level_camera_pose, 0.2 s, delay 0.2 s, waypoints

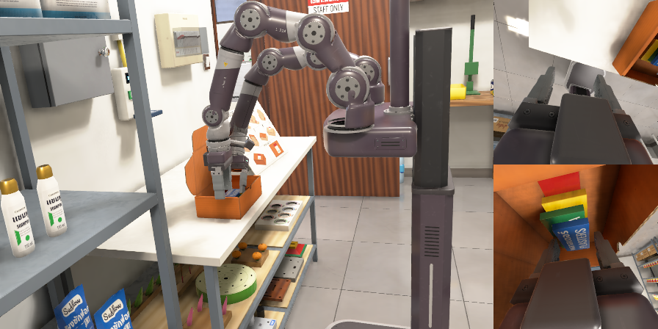R -97 502 1496, -15 86 -48, 95 -1 -31, 65. L -105 414 1243, 0 100 0, 20 0 98, 73. Base. Camera 1339, -2 27 96, 100 9 0
R476625624485586452595499469065 L474603561500600500520500598073 B500500500

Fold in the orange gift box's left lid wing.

R476625624485586452595499468065
